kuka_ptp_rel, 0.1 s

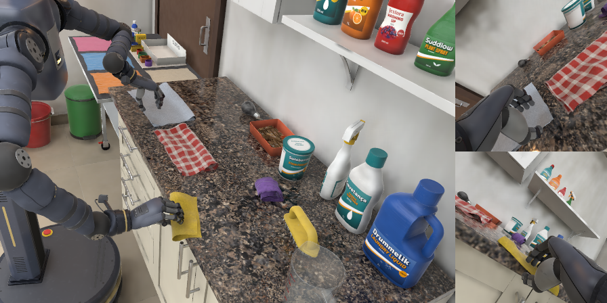R joints 23 75 -85 96 -93 -56 163, 460 -388 726, 75 17 -65, 63 14 76, 20, tips 15 27 124, 21 62 125, 4 62 125, -12 62 122, -28 66 110. L joints 57 42 -92 138 11 -104 101, 404 136 807, 14 3 -99, -97 -21 -14, 44, tips 16 -17 124, 21 -76 126, 4 -76 125, -12 -77 121, -27 -79 109. Torso joints 815. Base. Camera 373 -1168 1509, 22 80 -56, 98 -19 12

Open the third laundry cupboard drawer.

R: PTP_REL {A1 0.18, A2 0.13, A3 0.12, A4 0.18, A5 0.11, A6 0.29, A7 -0.04}
R: GRIP(12.1)
R: SET_thumb({thumb_x 0.0, thumb_y 1.1, thumb_z 0.0})
R: SET_index({index_x 0.0, index_y -1.4, index_z 0.1})
R: SET_middle({middle_x 0.0, middle_y -1.4, middle_z 0.1})
R: SET_ring({ring_x 0.0, ring_y -1.5, ring_z 0.0})
R: SET_little({little_x -0.1, little_y -2.0, little_z 0.0})
